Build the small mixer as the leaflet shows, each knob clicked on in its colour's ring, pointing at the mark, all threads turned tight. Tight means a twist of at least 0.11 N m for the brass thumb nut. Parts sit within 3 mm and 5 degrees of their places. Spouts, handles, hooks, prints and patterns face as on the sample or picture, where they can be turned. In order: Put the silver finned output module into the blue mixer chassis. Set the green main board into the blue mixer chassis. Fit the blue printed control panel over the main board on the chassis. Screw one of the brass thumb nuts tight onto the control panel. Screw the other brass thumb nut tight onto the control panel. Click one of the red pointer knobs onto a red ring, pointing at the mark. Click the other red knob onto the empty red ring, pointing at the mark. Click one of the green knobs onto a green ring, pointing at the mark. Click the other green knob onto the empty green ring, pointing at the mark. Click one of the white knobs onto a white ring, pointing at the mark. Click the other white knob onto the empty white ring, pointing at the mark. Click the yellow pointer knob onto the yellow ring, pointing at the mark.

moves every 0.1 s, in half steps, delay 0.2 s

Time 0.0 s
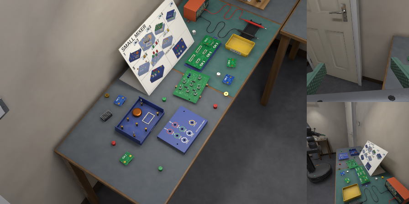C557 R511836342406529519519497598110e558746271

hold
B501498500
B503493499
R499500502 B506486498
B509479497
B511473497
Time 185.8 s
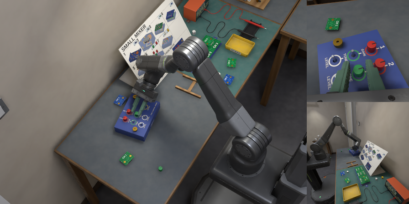C557 R460892489455563437419500558026e522779482

R512482460497540490500
R518496448496556485500
R523500436494566482500
R530504425495574481500
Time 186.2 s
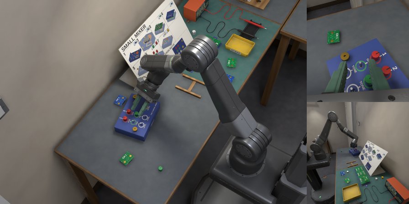C557 R461883483446565446433506574036e529769473

R535506419498576481500
R540506415501576482500
R539506424502568483500
R531504442503546490500
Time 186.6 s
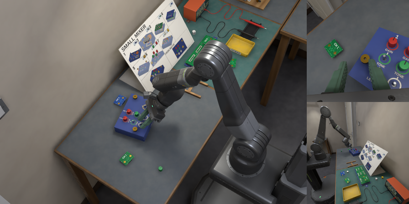C557 R468884468434571477482515597036e539757455

R522502463502530496500
R518502471502524496500
R515502468503522498500
R514500466503522498500
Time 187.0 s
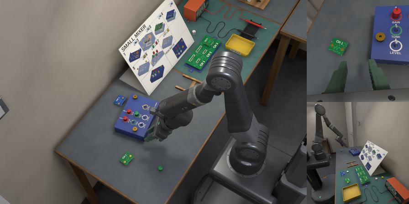C557 R474885454436577503521514597036e545752441

R521502458503526498500
R526502449506530498500
R530502444508532497500
R532504437510538500500
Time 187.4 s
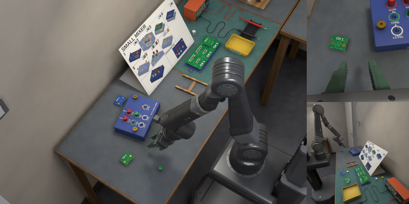C557 R478885446440578517539511591036e547751434

R537504428514544502500
R538508425518546504500
R535522434521546507500
R522542457521538507500
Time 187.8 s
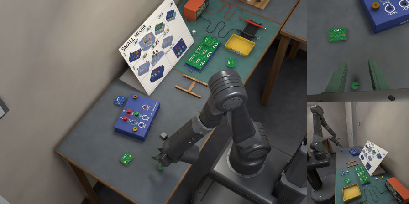C557 R485886432448576539564504577036e545752421

R507560487515524506500
R496562508507512505500
R493548513501506502500
R496528511
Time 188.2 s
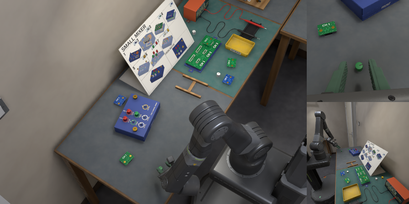C557 R490894422459566562583499556036e529763401

hold
hold
hold
hold
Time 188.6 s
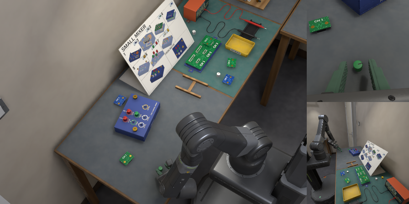C557 R489902424460565564584499554036e521770397

hold
R501500502
R501500504
hold
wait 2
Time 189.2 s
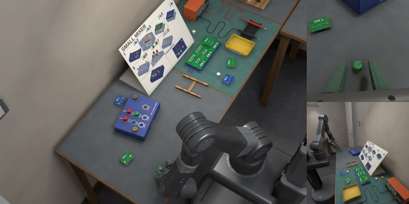C557 R489902424460566564584499554036e521770397

R498506504498498501500
R496512508498496501500
R496520511
R493524511500498503492
R495522509
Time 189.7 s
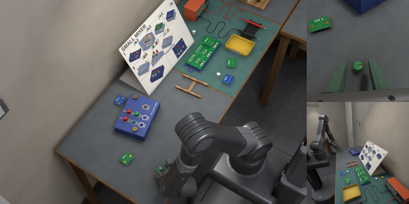C557 R488903425459566563583499555036e520771397

R498516507
hold
hold
R501498502500500500472
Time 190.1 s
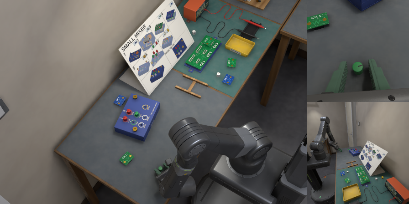C557 R487908427457565563583501556032e515775395

hold
R501500502
hold
hold
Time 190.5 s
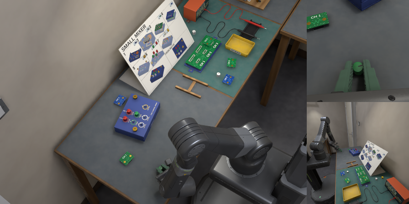C557 R487908427457565563583500556017e515775395

hold
R503488498
R508472491
R515448483502500499500
R518428478
R516422482496494498500
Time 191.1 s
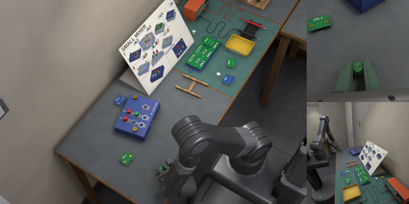C557 R488904426457565563583500556017e518773396

R508428494492486496500
R493448521485474494500
R477472549481464492500
R467488572481456492500
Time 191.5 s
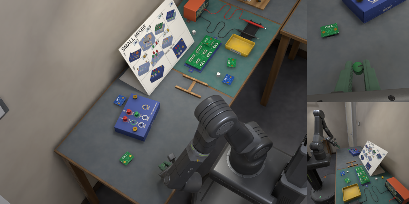C557 R490888423455569557578500562017e535759405

R462496581482452494500
R462498581486450498500
R463500580490450500500
R463498580491448502500
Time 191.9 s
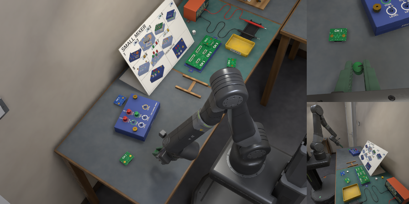C557 R482886438444578529553507584017e546751425

R460496585494442505500
R460496588495434509500
R460494588497430512500
R463494582500428516500
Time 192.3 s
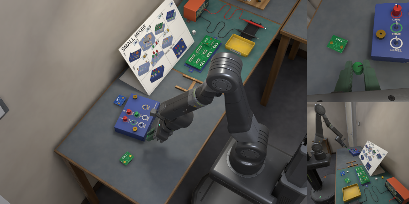C557 R474886457436577499513513598017e545752440

R468496576501426517500
R473496569502426519500
R477496564504428518500
R482498552504440515500
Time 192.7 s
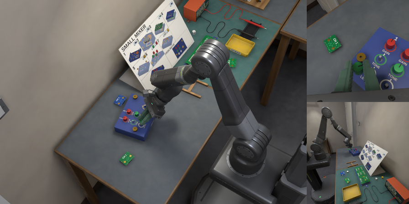C557 R466885475439570463457511590017e536760461

R488498537504454512500
R493502523503468508500
R495506517502480506500
R496506508501490504500
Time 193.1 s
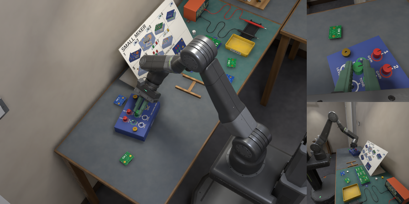C557 R462885486453566442424502565017e528771475

hold
hold
R502498499500500500500
hold
R500500497
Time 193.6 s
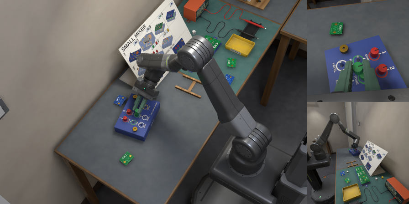C557 R461886487455565439419500559017e525774478

R493504488
R487508477
R481510469500498500500
R477512464
R483514472
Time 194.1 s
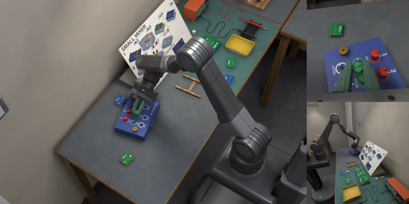C557 R460887485455565439419500559017e524774477

R492514483
R498514494
R500512497
R502506499
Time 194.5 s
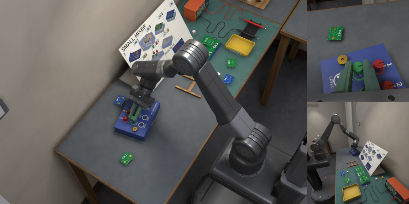C557 R456890480456565438419500558017e521776475

hold
hold
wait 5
R500506497
R500514497
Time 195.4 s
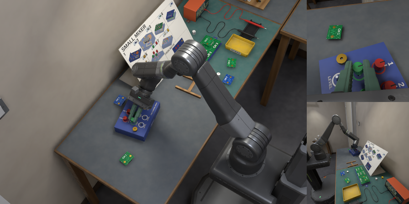C557 R456892480456565438419500558017e520777476

R503518498
R502518496
R500516497
R500518497502500499500
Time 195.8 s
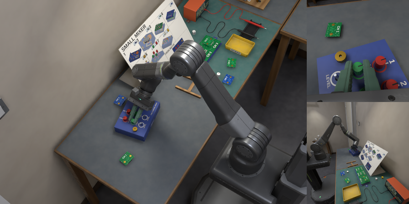C557 R456895479456565438419500558017e519778477

R500520497
hold
R500510497
R500502497
hold
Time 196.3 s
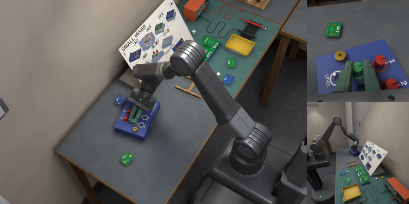C557 R456895480455564438419500558017e518779478

R500500497
hold
hold
R500500497502500499510
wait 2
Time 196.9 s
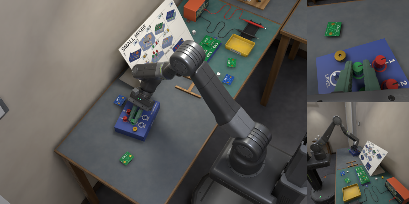C557 R456895480456565439419500558017e518779477

hold
hold
hold
R502492499
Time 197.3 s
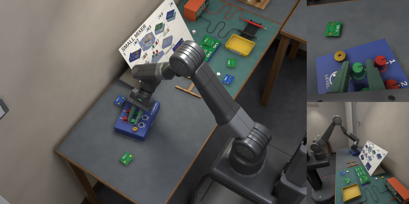C557 R456895479456566439419500558027e518779477

R502480499
R506462501498500501509
R512444503498502501500
R528446513499508498500
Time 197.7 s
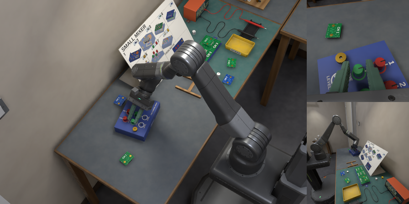C557 R456892479456566439419500558027e519778476

R552464528498516497500
R572482540495524497500
R584494549493530498500
R591500551495534497500
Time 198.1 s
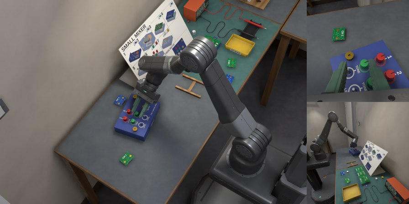C557 R464883484451565442424502565036e528770474

R592502552495536497500
R592500552496536498500
R593502554496536498500
R592502552497536500500
